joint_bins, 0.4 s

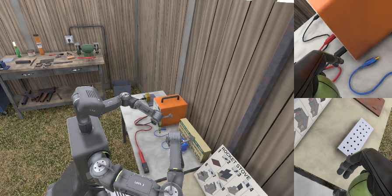R joints 99 54 -92 109 -93 105 -21, 452 -264 190, 17 36 -92, -21 -90 -38, 27, tips 14 25 124, 24 68 126, 6 67 125, -10 40 66, -22 39 59. L joints 88 18 -96 82 60 -103 135, 565 123 110, 10 -8 -99, -33 -94 4, 96, tips 15 12 123, 24 -104 125, 6 -106 125, -10 -40 66, -22 -39 59. Torso joints 382. Base. Camera 15 -667 1047, 40 73 -56, 89 -46 3

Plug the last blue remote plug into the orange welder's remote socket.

129 128 128 128 129 129 128 72 128 128 128 128 128 128 128 128 128 128 128 128 128 128 128 119 104 118 78 120 146 105 255 128 128 128 128 128 128 128 128 128 128 128 128 128 128 128 127 128 128 128
